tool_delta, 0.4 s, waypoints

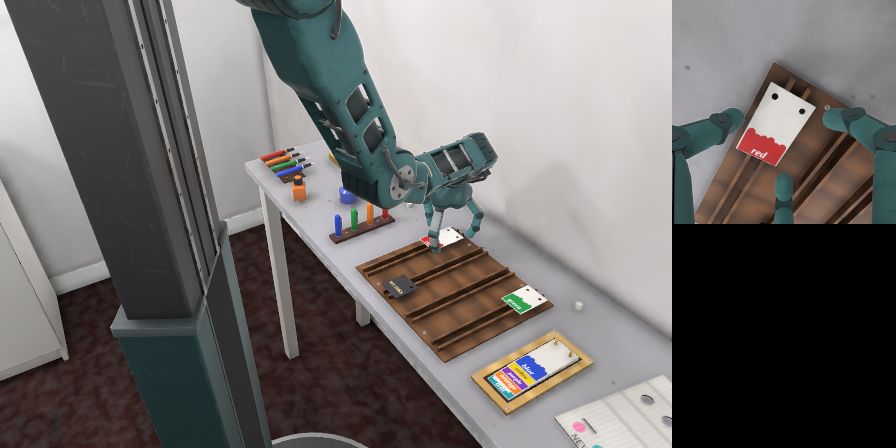R 198 719 948, 3 100 4, 49 2 -87, 83, tips 0 -50 152, 43 25 152, -43 25 152. Base. Camera 752, -3 58 81, 100 5 0

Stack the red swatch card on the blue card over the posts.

R500500515498495500501t500500500i500499500m500499500 B500500500
